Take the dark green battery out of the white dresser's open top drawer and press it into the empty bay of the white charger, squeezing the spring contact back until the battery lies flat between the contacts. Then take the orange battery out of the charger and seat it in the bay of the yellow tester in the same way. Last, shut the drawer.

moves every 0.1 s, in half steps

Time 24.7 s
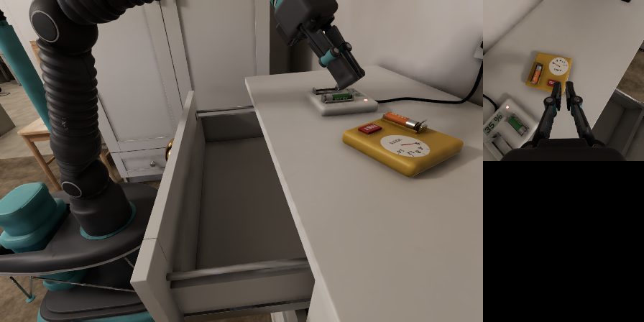C535 R537525337550571450427502431008e416505381

R396500489503468507500
R395504487500468506500
R396508489500468506500
R396512489503468507500
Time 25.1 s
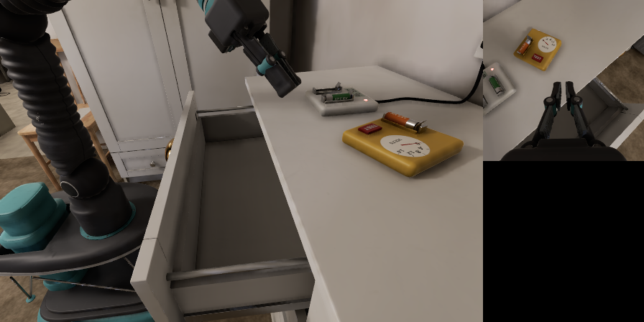C535 R512526335558574465448500414008e390499383

R398514488503468507500
R400518487500468506500
R400520489500470506500
R400524489501470508500
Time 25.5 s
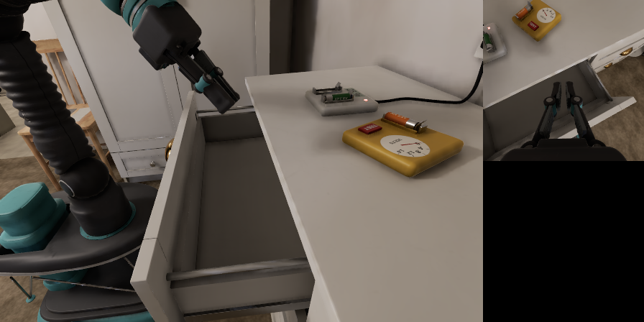C535 R493530333561576478467500406008e373498390

R402528488501468508500
R405534489500468506500
R407540488500468506500
R409546490501468508500
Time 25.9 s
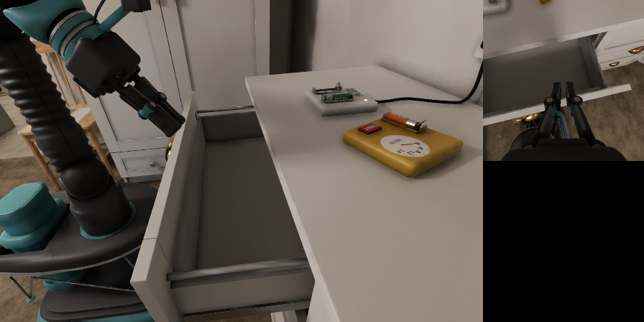C535 R470538330562579495492499400008e365500399

R416554489501470508500
R427566491500476506500
R441576492500484504500
R463582494502490504500
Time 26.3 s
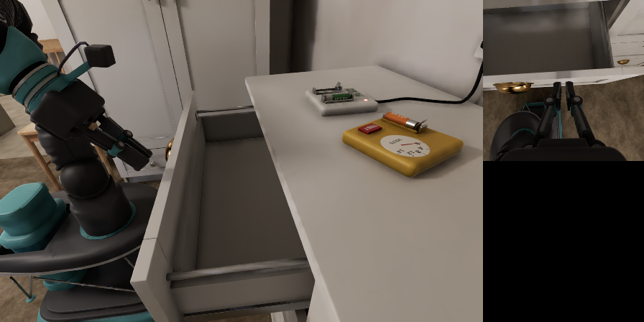C535 R456552329560580504508500400008e365500404

R485582495
R503566497
R509544501
R505522502
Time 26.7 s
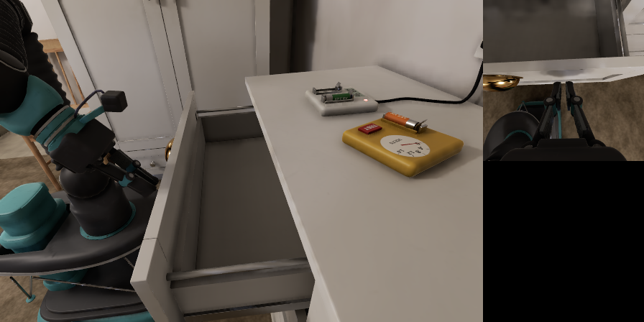C535 R456564328559581506509501400008e367500402

hold
hold
hold
R504498500
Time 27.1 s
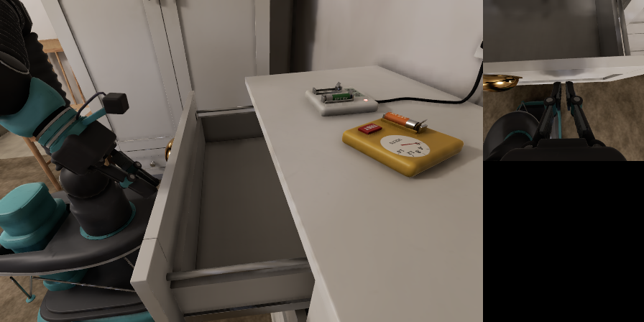C535 R456565328559581505509500400008e367500402

R511500500
R522500502
R536500503
R554500504
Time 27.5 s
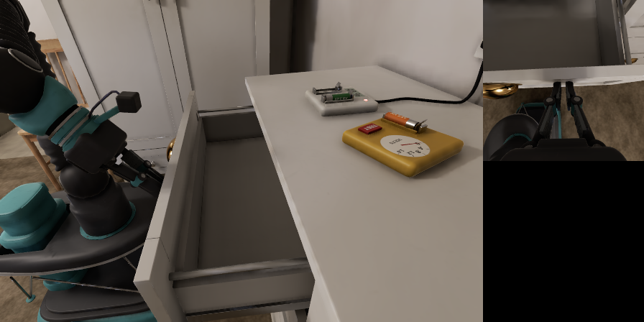C535 R462565329558581505509500400008e368499400

R574500507
R589500507
R596500508
R599500509
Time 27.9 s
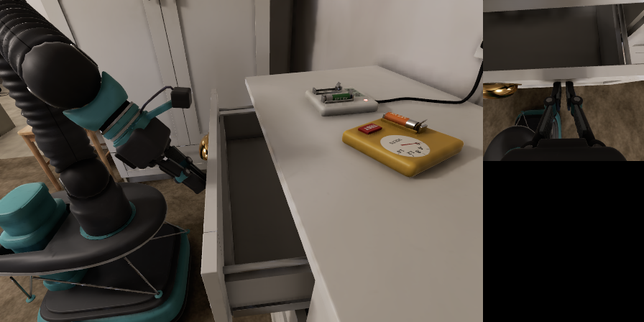C535 R478565330558581505509500400008e374498390

R597498510
R596498508
R592500508
R577500508
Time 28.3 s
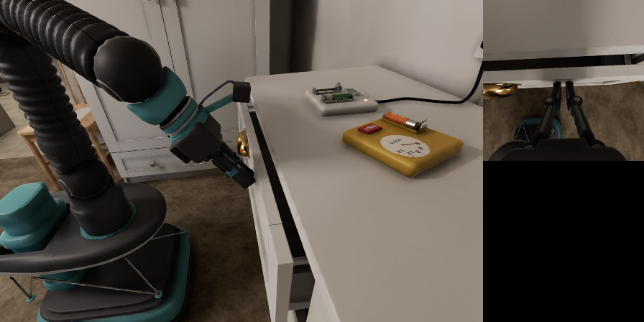C535 R501565332558581505509500400008e386499382

R559500506
R538498504
R522498502
R513500501
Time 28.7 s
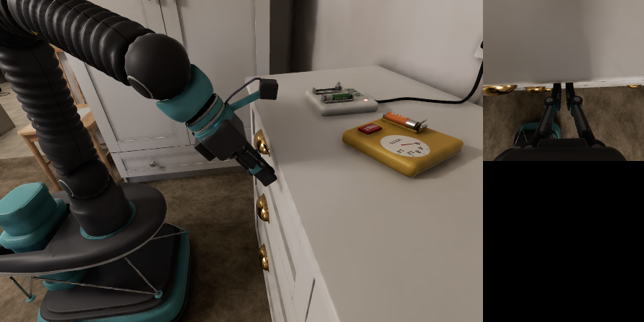C535 R508564333559581505509500400008e392500378

R512502502
R510500503
R507498501
hold
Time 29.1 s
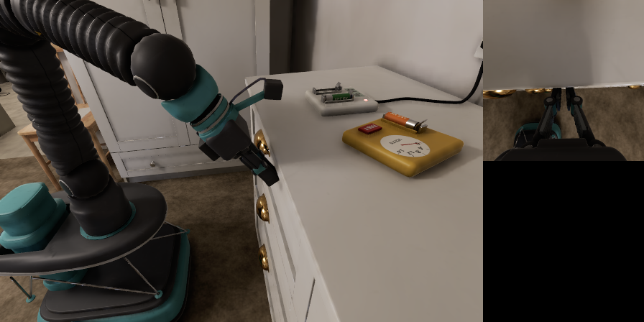C535 R509565333558581505509500400008e394500378

hold
R497498499
R486496497
R464494495
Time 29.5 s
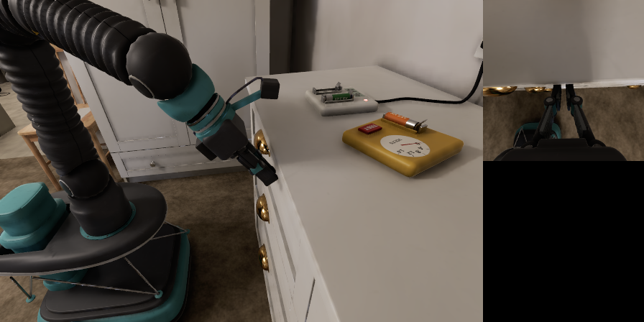C535 R507564333559581505509500400008e393500378

R446490494499500503540
R431478494498500505540
R423468492499500507540
R422458493500500511540
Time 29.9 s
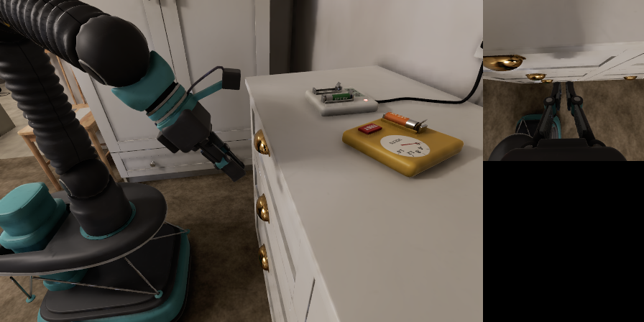C535 R492559331556583505509500400013e383498383

R426456493499500513540
R442466496498500512540
R464478495499500507540
R483490496500500504540
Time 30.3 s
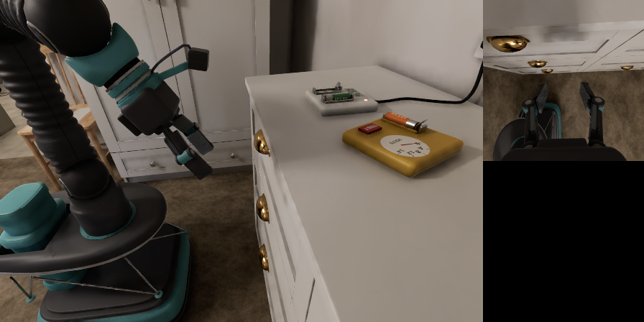C535 R482553330550586504509499400067e377498388

R496496500501500502537
R500500500
hold
hold
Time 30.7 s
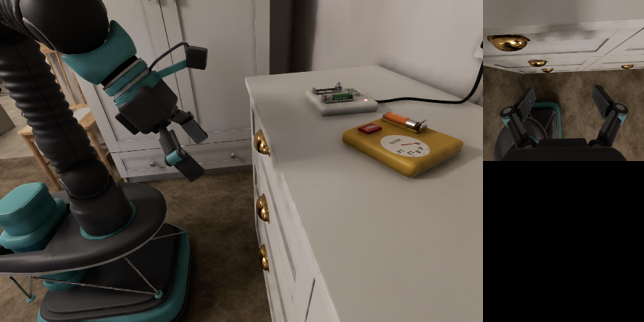C535 R481552330550587504509500400096e377498388

hold
hold
hold
hold
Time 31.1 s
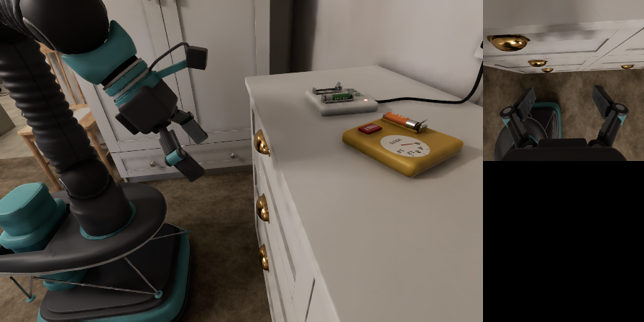C535 R481552330550587504509500400096e377498388

hold
hold
hold
hold
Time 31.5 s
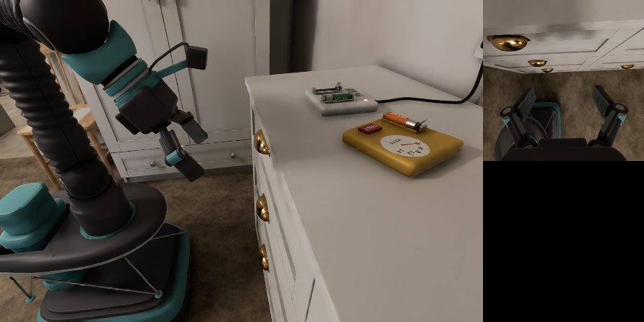C535 R481552330550587504509500400096e377498388

hold
hold
hold
hold
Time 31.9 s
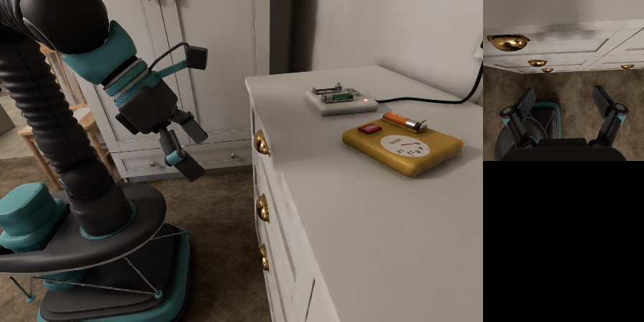C535 R481552330550587504509500400096e377498388

done
